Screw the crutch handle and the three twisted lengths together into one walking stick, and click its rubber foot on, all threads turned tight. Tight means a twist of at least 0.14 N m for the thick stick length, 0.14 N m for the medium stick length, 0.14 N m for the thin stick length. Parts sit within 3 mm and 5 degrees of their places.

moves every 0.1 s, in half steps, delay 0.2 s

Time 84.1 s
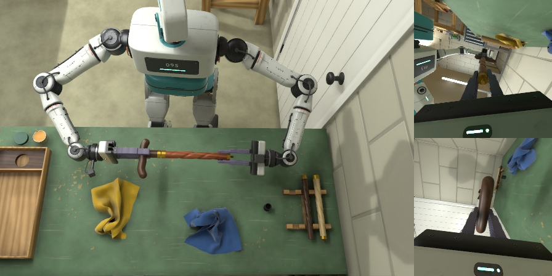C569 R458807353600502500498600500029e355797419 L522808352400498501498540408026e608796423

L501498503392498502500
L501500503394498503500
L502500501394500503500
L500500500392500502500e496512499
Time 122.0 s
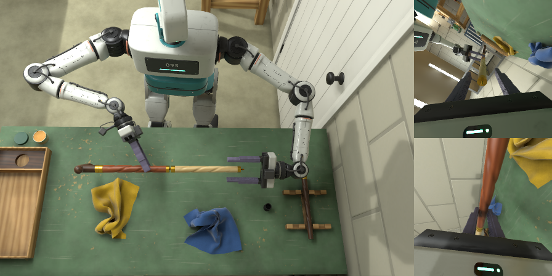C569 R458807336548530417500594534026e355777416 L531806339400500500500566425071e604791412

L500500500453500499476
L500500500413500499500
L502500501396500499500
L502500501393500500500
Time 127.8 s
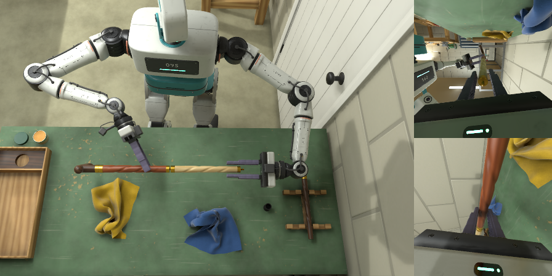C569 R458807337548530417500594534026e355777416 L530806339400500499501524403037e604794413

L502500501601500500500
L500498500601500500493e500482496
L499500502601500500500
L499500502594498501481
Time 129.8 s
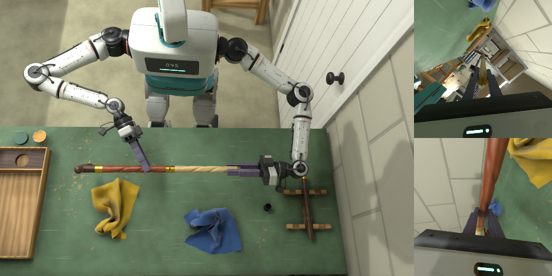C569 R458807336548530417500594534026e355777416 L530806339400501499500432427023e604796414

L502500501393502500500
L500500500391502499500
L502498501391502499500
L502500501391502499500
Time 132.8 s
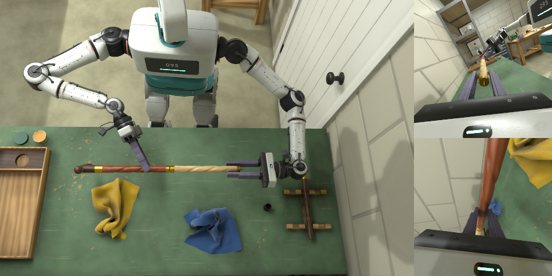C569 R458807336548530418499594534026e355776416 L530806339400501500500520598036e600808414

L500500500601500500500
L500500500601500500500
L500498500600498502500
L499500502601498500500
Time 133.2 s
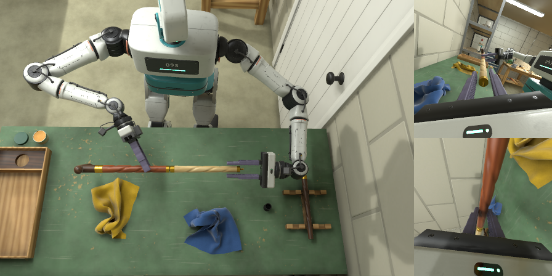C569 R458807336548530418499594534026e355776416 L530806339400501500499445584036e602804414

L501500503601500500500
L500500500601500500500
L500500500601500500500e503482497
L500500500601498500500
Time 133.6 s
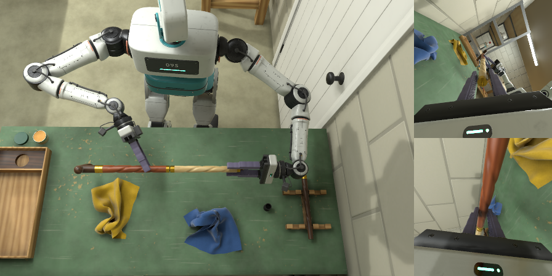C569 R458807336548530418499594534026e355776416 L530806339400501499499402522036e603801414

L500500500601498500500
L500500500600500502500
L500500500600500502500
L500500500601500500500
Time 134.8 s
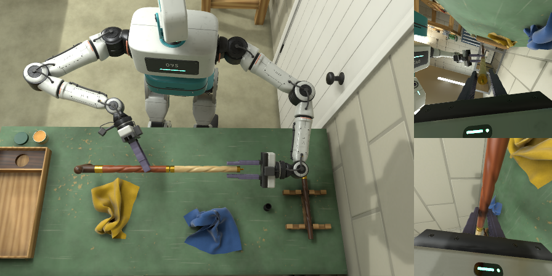C569 R458807336548530418499594534026e355776416 L531806339400501499501551414036e604792413

L500500500603500501500
L500500500594500500481
L499500502558500501500
L499500502511500500500
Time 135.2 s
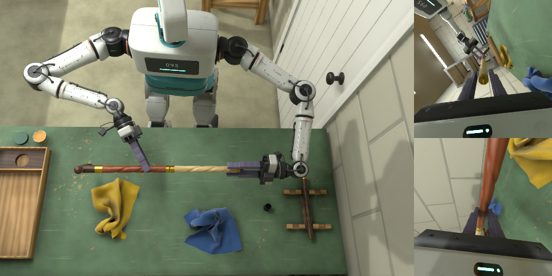C569 R458807336548530418499594534026e355776416 L531806339400501499501597474036e604789412

L500500500455500500500
L500500500412500501500
L500498500395500501500e500504500
L500498500391500499500
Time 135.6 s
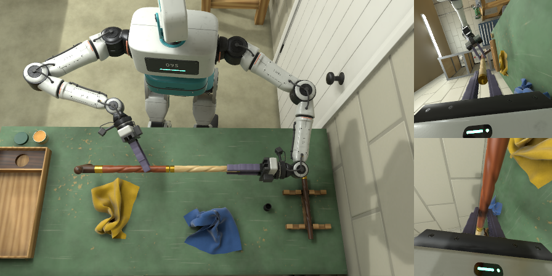C569 R458807336548530418500594534026e355777416 L530806339400501499501600492023e604789412

L500498500391500499500
L500500500393500500500
L502500501392502502500
L501500503390502501500
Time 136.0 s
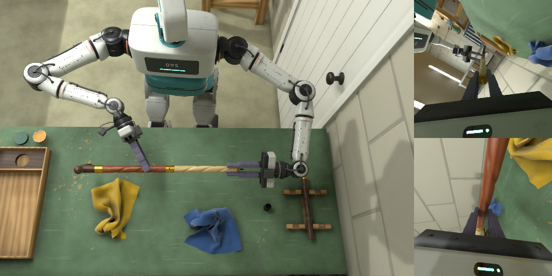C569 R458807336548530418499594534026e355776416 L530806339400501499501556417023e604791413

L499498502390502501500
L499498502393502500500
L499500502393502500500
L501500503390502501500
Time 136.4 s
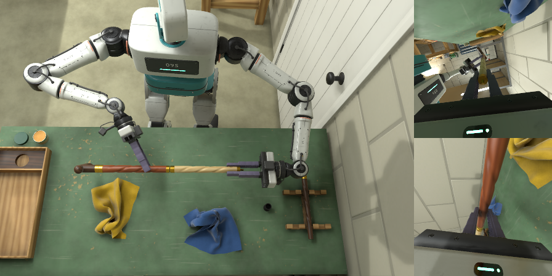C569 R458807336548530417499594534026e355776416 L531806339400501499501487401023e604794414

L502500501390502501500e496510499
L500498500393502500500
L500498500393502500500
L499500502391502499500
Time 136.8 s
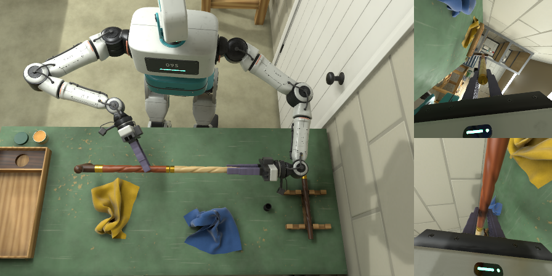C569 R458807336548530417500594534026e355776416 L530806339400501499500413451023e604797414

L501500503391502499500
L502500501391502499500
L500500500391502499500
L500500500391502499500
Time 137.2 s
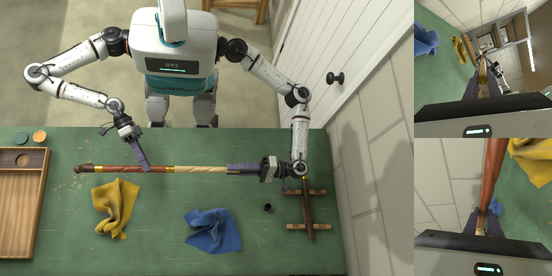C569 R458807336548530417500594534026e355777416 L530806339400501499499402521023e603801415

L501500503391502499500e496510499
L501500503393502500500
L502498501391502499500
L500498500391502499500
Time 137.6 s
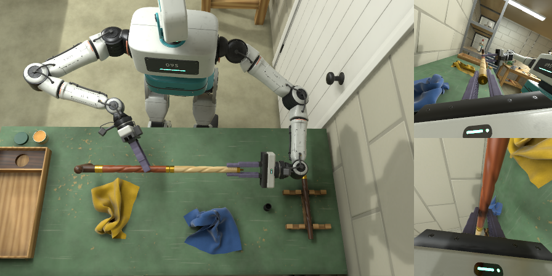C569 R458807336548530418500594534026e355777416 L530806339400500499499459591023e602804415

L500500500393502500500
L499500502393502500500
L501498503391500499500
L501498503397500499514e492516499
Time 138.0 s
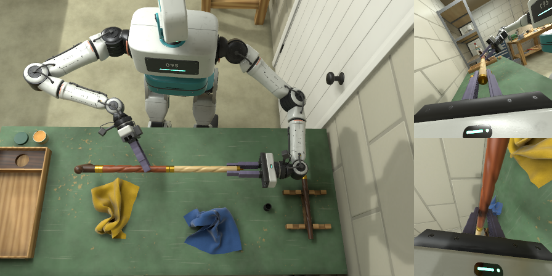C569 R458807336548530418500594534026e355777416 L530806339400500499500539592023e600809414

L500500500438502500500
L500500500478502500500
hold
L501498503500500500500
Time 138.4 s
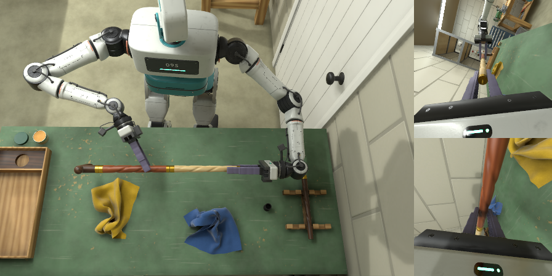C569 R458807337549530418500594534026e355777416 L530806339400501499500587549023e598812414

hold
L500500500
hold
hold
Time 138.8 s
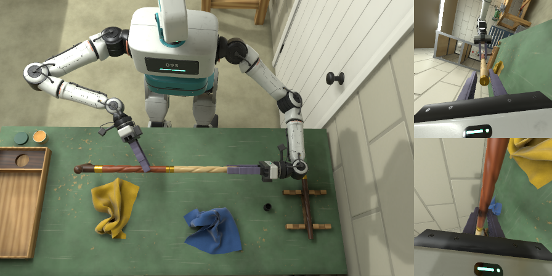C569 R458807336548530418499594534026e355776416 L531806339400501499500589545037e598812414

L500500500543500499500
L500500500585500500500
L502500501600500502500
L502500501601498500500
L499498502601498500500e514476503
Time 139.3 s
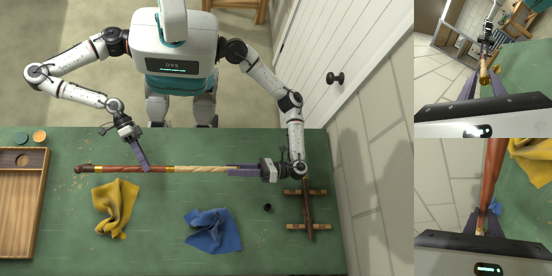C569 R458807336548530418499594534026e355776416 L530806339400501499500577564037e598811414

L499498502600500502500
L500500500602500502500
L500500500603498501500
L500500500601498500500
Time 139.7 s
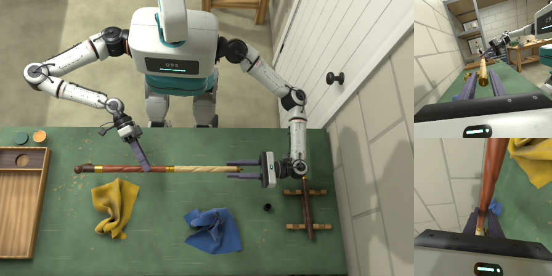C569 R458807336548530418499594534026e355776416 L530806339400501500500501600037e601806414

L500500500601500500500
L500500500601500500500
L502500501601500500500
L502498501600498502500e507480498
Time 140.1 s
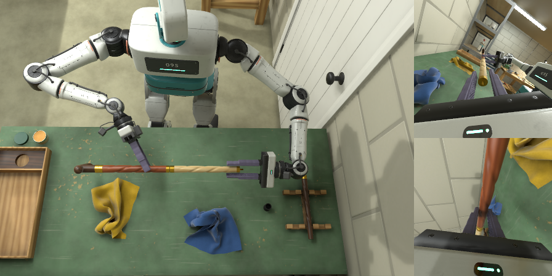C569 R458807336548530418499594534026e355776416 L530806339400501499499430572037e602803414

L500500500601498500500
L499500502601500500500
L499500502601500500500
L500500500601498500500
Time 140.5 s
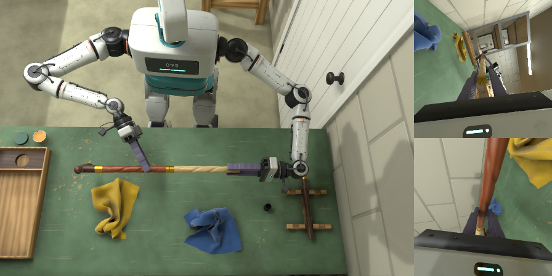C569 R458807336548530418499594534026e355776416 L531806339400501499499401512037e603799414

L500498500601498500500
L500500500600500502500
L500500500600500502500
L500500500603500501500
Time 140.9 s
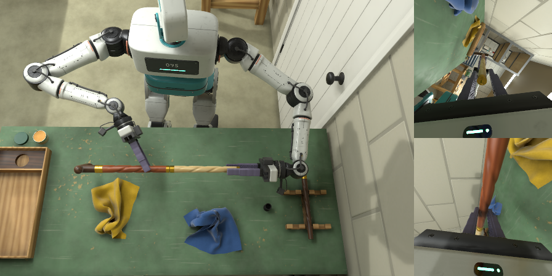C569 R458807336548530418499594534026e355776416 L530806339400501499500427432037e604797414

L500498500601500500500e501480496
L499500502601500500500
L502500501601500500500
L502500501601500500500
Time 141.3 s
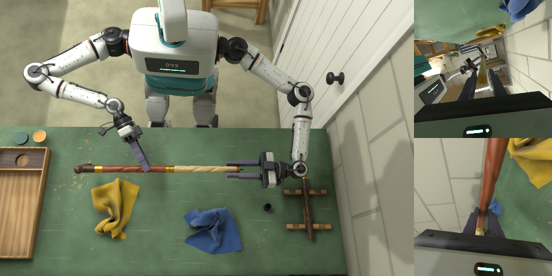C569 R458807336548530418499594534026e355776416 L530806339400500500500486401037e604794413

L500500500601498500500
L499500502601498500500
L499500502600500502493
L500498500602500502500
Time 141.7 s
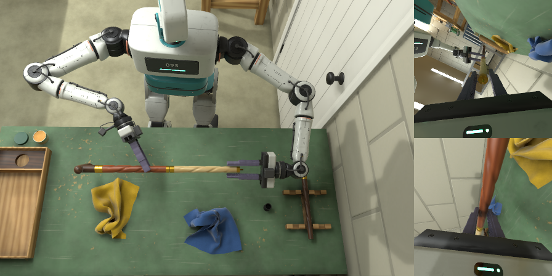C569 R458807336548530418499594534026e355776416 L530806339400501499501566425037e604791413

L500500500594500501481
L502500501558500501500
L500500500513500501500
L500498500455500500500e500498500
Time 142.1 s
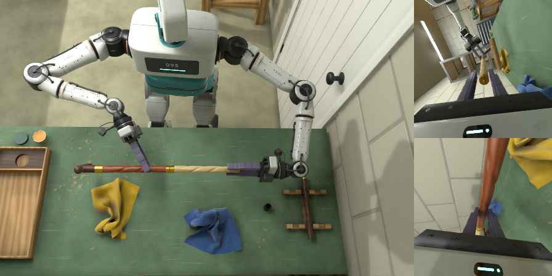C569 R458807336548530418499594534026e355776416 L530806339400500499500600490037e604789412

L499498502411500498500
L499498502396500499500
L500500500393502500500
L500500500391502499500
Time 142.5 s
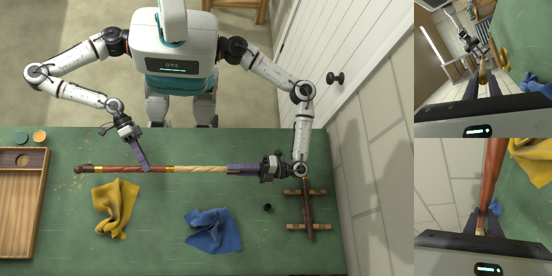C569 R458807336548530418500594534026e355777416 L530806339400501499501594465023e604789413

L500500500391502499500
L499500502391502499500
L501500503390502501500
L501500503391502499500e499508502
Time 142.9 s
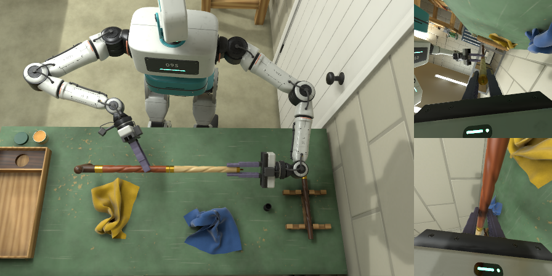C569 R458807336548530418500594534026e355777416 L530806339400501499501548412023e604793413

L499498502393502500500
L500498500393502500500
L500500500391502499500
L502500501390502501500
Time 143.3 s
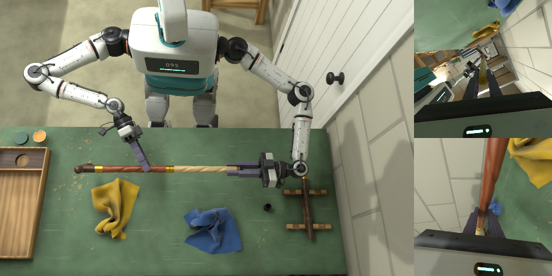C569 R458807336548530418500594534026e355776416 L530806339400501499501458409023e604795414

L501500503391502499500
L499500502391502499500e498508499
L500500500393502500500
L500498500393502500500
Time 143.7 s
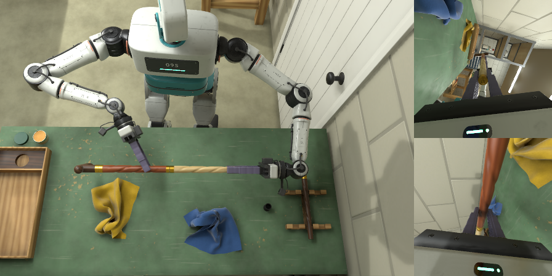C569 R458807336548530418500594534026e355777416 L530806339400501499499405470023e603799414

L502498501391502499500
L501500503391502499500
L501500503391502499500
L499500502391502499500
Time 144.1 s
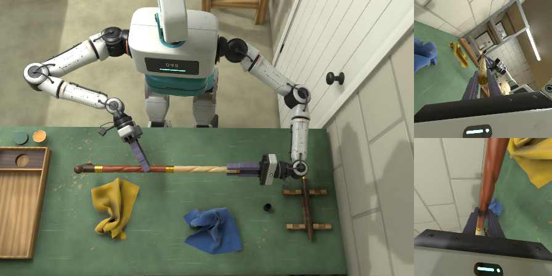C569 R458807336548530417500594534026e355777416 L530806339400501499499413550023e602801414

L500500500391502499500e493514497
L500500500393502500500
L502500501393502500500
L501500503391502499500
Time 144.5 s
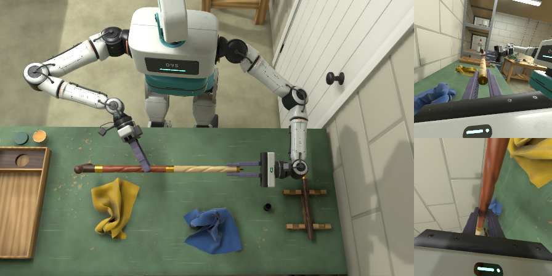C569 R458807336548530418500594534026e355777416 L530806339400501499499478598023e601805415

L502498501391502499500
L500498500391502499500e491516501
L500500500399502500513
L501500503438502500500
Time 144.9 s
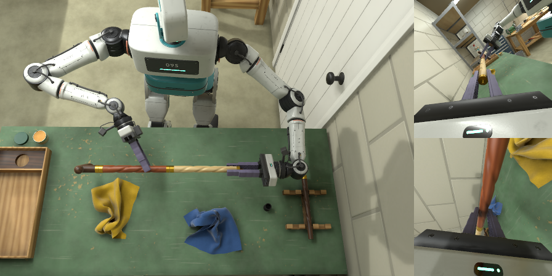C569 R458807336548530418500594534026e355777416 L530806339400501499500557582023e599810415

L501500503478500500500
hold
L502498501500502500500
L500498500
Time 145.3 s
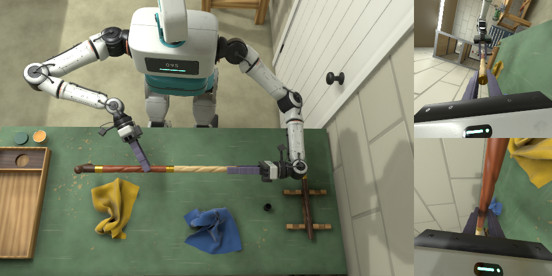C569 R458807336548530418500594534026e355777416 L530806339400501499500589546026e598812415

hold
hold
hold
L500500500542500501500
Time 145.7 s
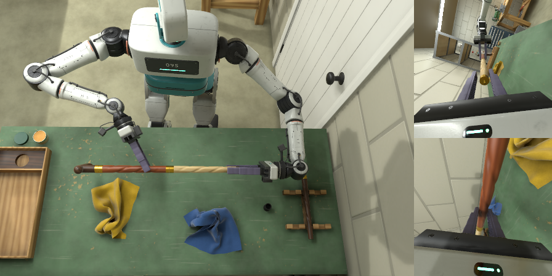C569 R458807336548530418499594534026e355776416 L531806339400501500500589546036e598812414

L500500500585498500500
L500498500601498500500
L501498503601500500500
L500500500600500502500
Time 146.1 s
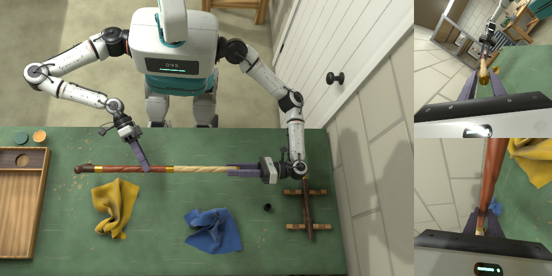C569 R458807336548530418499594534026e355776416 L530806339400501499500570571036e599811414

L500500500600498502500e510480502
L502500501603498501500
L502498501603500501500
L500500500601500500500
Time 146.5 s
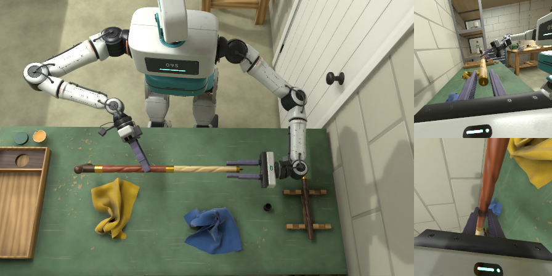C569 R458807336548530418499594534026e355776416 L530806339400501499499501600036e601807414

L500500500601500500500
L499500502600498502500
L500500500601498500500e507480503
L500498500601500500500
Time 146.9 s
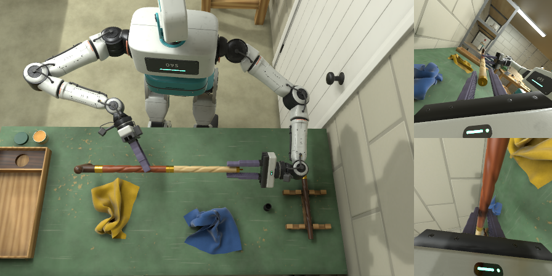C569 R458807336548530418499594534026e355776416 L531806339400501500499430572036e602803414

L500500500600500502500
L499502502601500500500
L502500501601500500500
L500498500601498500500
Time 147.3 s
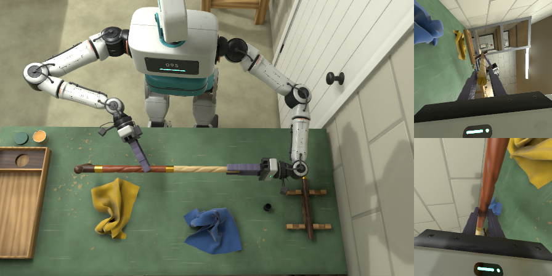C569 R458807336548530418499594534026e355776416 L530806339400500500500400493036e603800414

L500500500601498500500
L500500500601500500500e503482499
L500500500601500500500
L500498500601500500500
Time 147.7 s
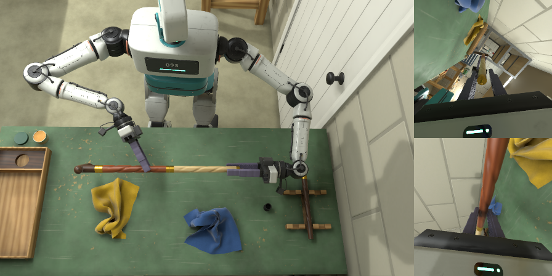C569 R458807336548530418499594534026e355776416 L530806339400501499500434425036e603797414

L499500502601498500500
L501500503600498502500
L502498501600500502500
L500500500603500501500
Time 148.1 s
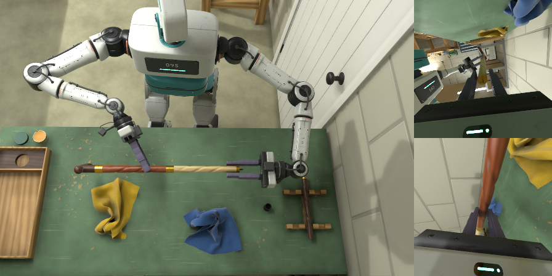C569 R458807336548530418499594534026e355776416 L530806339400501499501505400036e604794413

L500500500603500501500
L499500502601500500500e501482498
L500498500600500502493
L500498500600500502500
